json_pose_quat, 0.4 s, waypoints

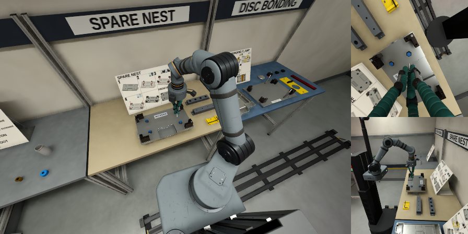R 514 -14 177, 0 -1 -100, -96 -30 0, 8. Base. Head -17 52. Camera 13 148 785, 59 -18 -78, -29 -96 0
{"arm": {"position": [0.514, -0.014, 0.177], "rotation": [0.003, 0.805, -0.593, 0.001], "gripper": 0.008}, "base": [0.000, 0.000, 0.000], "head": [-0.291, 0.901]}

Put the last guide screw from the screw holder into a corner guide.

{"arm": {"position": [0.479, 0.100, 0.177], "rotation": [0.002, 0.946, -0.324, -0.001], "gripper": 0.000}}
